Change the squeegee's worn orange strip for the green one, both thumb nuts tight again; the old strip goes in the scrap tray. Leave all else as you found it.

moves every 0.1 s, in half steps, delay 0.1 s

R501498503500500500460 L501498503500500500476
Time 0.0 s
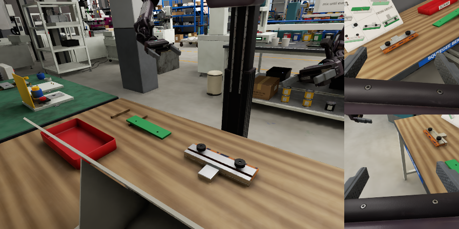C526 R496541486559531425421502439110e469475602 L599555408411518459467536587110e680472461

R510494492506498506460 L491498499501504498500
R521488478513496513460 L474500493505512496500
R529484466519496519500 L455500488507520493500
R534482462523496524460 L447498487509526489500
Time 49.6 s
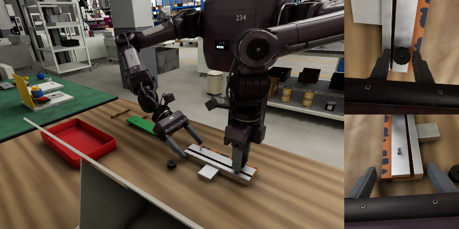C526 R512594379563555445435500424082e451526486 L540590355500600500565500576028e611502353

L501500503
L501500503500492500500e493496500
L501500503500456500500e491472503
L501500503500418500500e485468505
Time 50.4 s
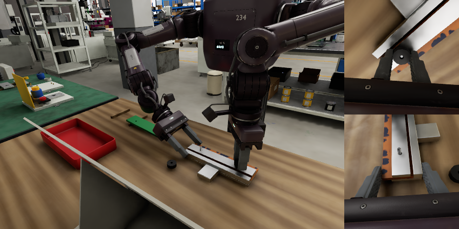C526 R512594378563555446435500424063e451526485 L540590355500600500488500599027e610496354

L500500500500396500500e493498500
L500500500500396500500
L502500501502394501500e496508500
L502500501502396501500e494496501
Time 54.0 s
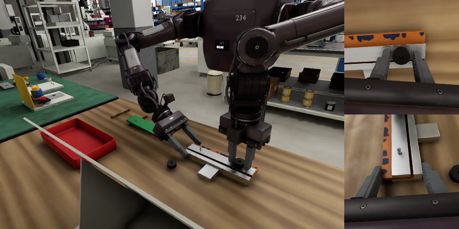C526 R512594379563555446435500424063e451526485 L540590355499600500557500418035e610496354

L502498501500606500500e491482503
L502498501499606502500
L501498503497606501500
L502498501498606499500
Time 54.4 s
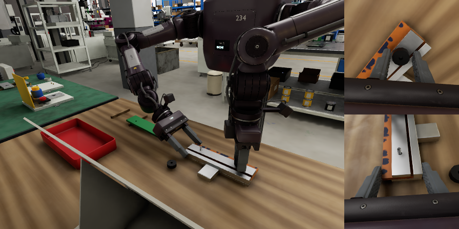C526 R512594379563555446435500424063e451526485 L540590355499600500480500402035e609493355

L502498501500606500500
L502500501500606500500
L501500503500606500500e488482504
L501498503500606500500e492492502
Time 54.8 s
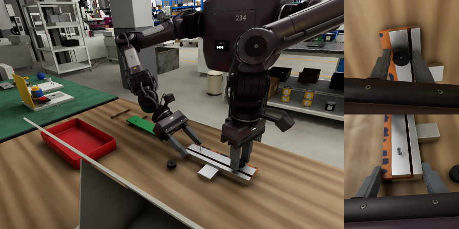C526 R512594379563555446435500424063e451526485 L540591355500600500415500448035e608490355

L499496502499606502500
L502500501499606502500e496502500
L502500501500606500500e497508498
L502498501500604500500
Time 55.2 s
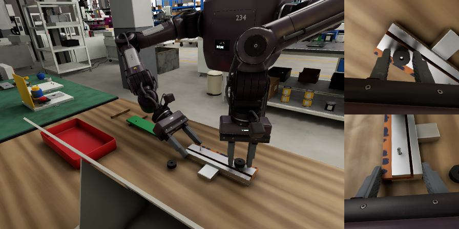C526 R512594379563555446435500424063e451526485 L540590355500600500404500527035e607489356

L502498501499606502500e496502500
L501498503499606502500
L503500502500606500500
L502498501500606500500e493502500
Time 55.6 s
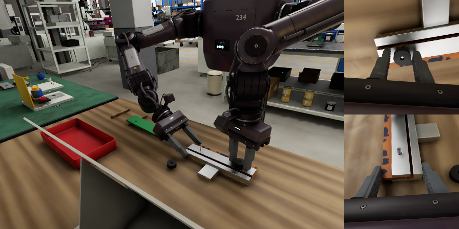C526 R512594379563555446435500424063e451526485 L540590355500600500453500588035e608489356

L499498502499606502500e499512497
L501500503499606502500
L503498502500606500477
L502498501500606500500e494506498
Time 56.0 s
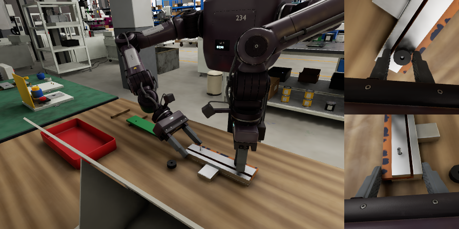C526 R512594379563555446435500424063e451526485 L540590355499600500532500595035e608489356

L499498502500586500500
L502500501500542500500
L502498501
hold
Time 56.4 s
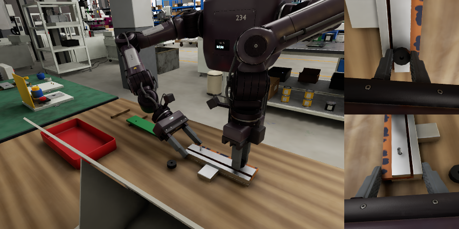C526 R512594378563555446435500424063e451526485 L540590355500600501573500568026e607489356

hold
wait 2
L502498501498456499500
L502498501498410499500
L502498501500396500500
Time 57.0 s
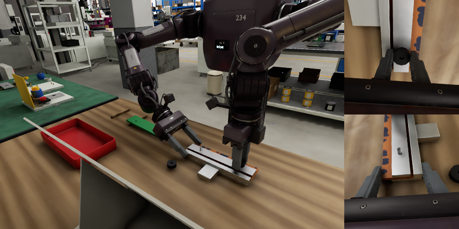C526 R512594378563555446435500424063e451526485 L540590355500600500563500578026e608490355

L502498501500394500500
L502498501500394500500
L502498501500394500500
L502498501500394500500e499512497
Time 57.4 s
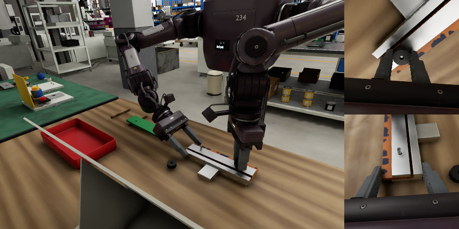C526 R512594378563555445435500424063e451526485 L540590355500600500487500599026e609494354

L502498501500394500500
L501498503500394500500e493500500
L501498503500394500500e494494501
L502498501500394500500
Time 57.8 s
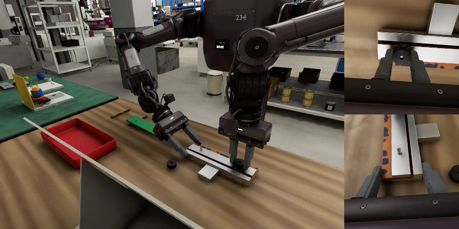C526 R513594378563555445434500424063e451526485 L540590355500600500419500559026e610496354

L502498501500394500500e493500500
L502498501500394500500e493496500
L502498501500394500500
L502498501500394500500e496502500
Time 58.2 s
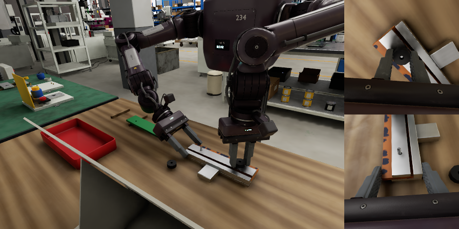C526 R513594378563555445435500424063e451526485 L540590355500600500402499482026e610496354

L502498501500394500500e492492502
L502498501500394500500
L503498502500394500500e496502500
L503498502500394500500e494492501
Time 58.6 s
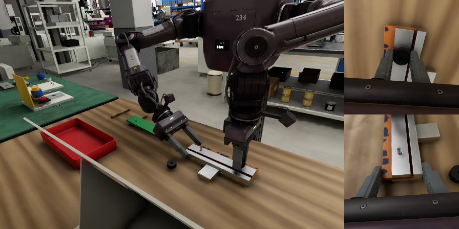C526 R513594378563555445435500424063e451526485 L540590355500600500446499416026e610497354

L503498502500394500500
L502498501502394501500e497498501
L502498501502394501500e494494501
L502498501501394498500
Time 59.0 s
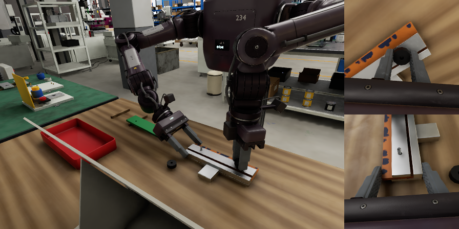C526 R513594378563555446435500424063e451526485 L540590355499600500525500403026e610496354

L501498503501400498500
L501498503500428500500e498506499
L501498503500458500500
L501498503500472500500
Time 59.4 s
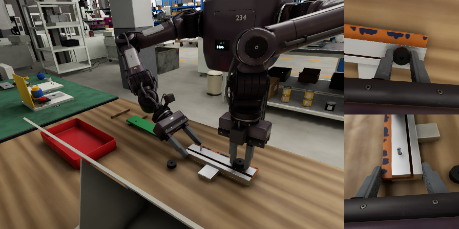C526 R513594378563555446435500424063e451526485 L540590355500600500582500442026e610497354

L501498503500474500500
L501498503500474500500
L501498503500474500500
L500498504500474500500e503530495
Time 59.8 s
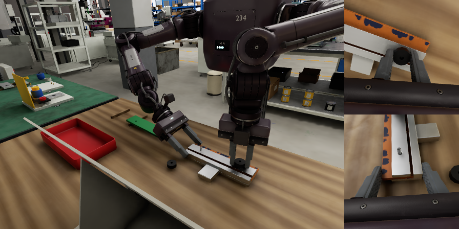C526 R513594378563555446435500424063e451526485 L540590355500600500592500461026e610498354

L500498504500476500510e504568493
L502498501500484500509e506560494
hold
hold
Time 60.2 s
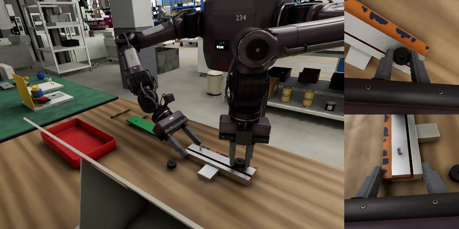C526 R512594379563555446435500424063e451526486 L540590355500600500597500477026e611508353

L501500503502506501500
L501500503500542500500e496472500
L501500503500584500500e483438504
L499496502499602502500e480426509
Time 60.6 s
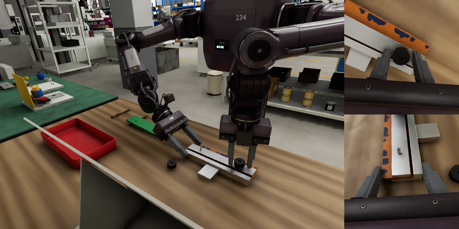C526 R512594378563555446435500424063e451526485 L540590355500600500593500464035e612506353

L502496501499604502500
L502498501500606500500e488478504
L503500502500606500500
L501498503500606500500e491482503
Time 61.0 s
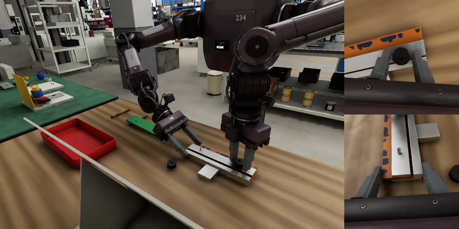C526 R512594379563555446435500424063e451526485 L540590355500600500540500408035e609495354

L501498503500606500500
L499498502499606502500
L502498501499606502500
L502498501498606499500
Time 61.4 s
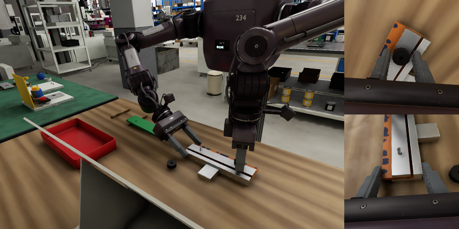C526 R512594379563555446435500424063e451526485 L540590355499600500460500408035e609492355

L502498501498606499500
L501498503500606500500
L501498503499606502500e497498501
L501498503499606502500
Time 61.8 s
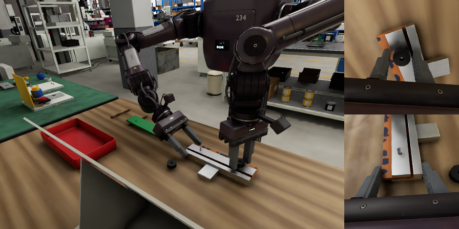C526 R512594379563555446435500424063e451526485 L540590355500600500406500466035e607489356

L503500502500606500500e496500500
L502500501500606500500e494504498
L502500501500606500500
L501498503500606500500e496504500
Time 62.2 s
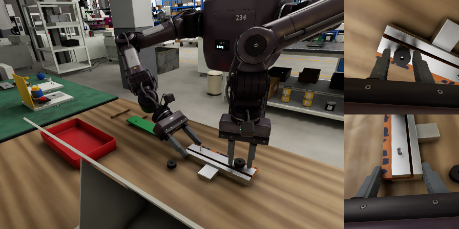C526 R512594379563555446435500424063e451526485 L540590355500600500411500545035e608489355

L501498503499606502500
L502498501499606502500
L502498501500606500500e492494502
L501498503500606500500e495510497
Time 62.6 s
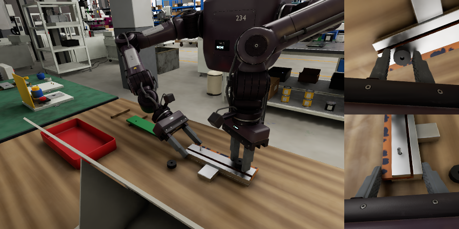C526 R512594379563555446435500424063e451526485 L540590355499600500472500596035e608488356

L501498503500604500477
L502498501500604500500
L502498501499602502500e498506499
L499498502499566502500
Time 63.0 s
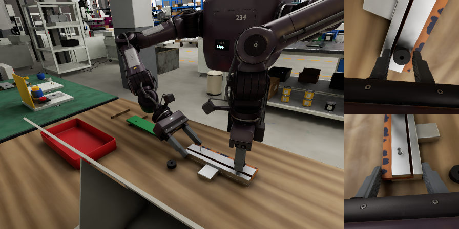C526 R512594379563555446435500424063e451526485 L540590355500600500550500586035e607488356

L502500501500524500500
hold
hold
hold
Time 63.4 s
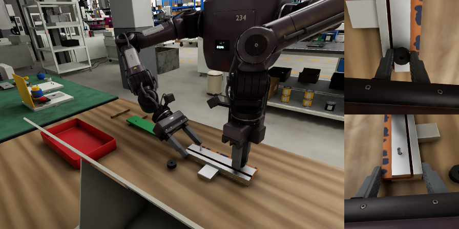C526 R512594378563555445435500424063e451526485 L540590355499600500574500568025e608489356

hold
L502500501500454500500
L502500501500408500500
L502500501500394500500
L502500501501394498500
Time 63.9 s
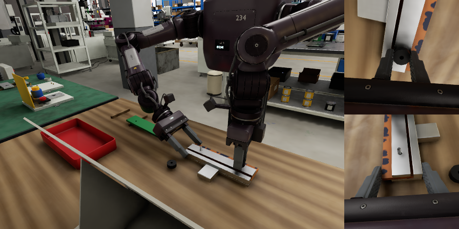C526 R512594378563555445435500424063e451526485 L540590355499600500547500588025e609491355

L502500501501394498500
L502500501500392500500e499512497
L502500501500392500500
L502500501500394500500
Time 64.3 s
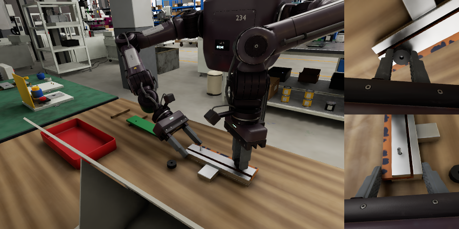C526 R512594378563555445435500424063e451526485 L540590355500600500467500595025e609495354

L502500501500394500500e496500500
L502500501500394500500
L502500501500394500500e498506499
L502500501500394500500e494494501
